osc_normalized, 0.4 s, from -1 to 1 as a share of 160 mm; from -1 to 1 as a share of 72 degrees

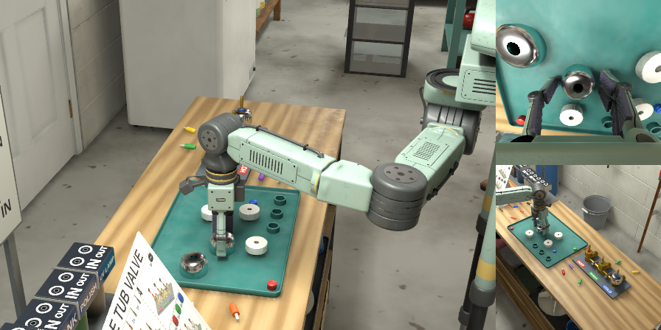R 645 277 31, 0 0 -100, 32 -95 0, 72. Camera 205 1430 869, 28 -84 -47, -95 -32 1

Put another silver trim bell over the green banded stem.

[-0.002, -0.002, -0.005, 0.000, 0.000, 0.000, 0.20]
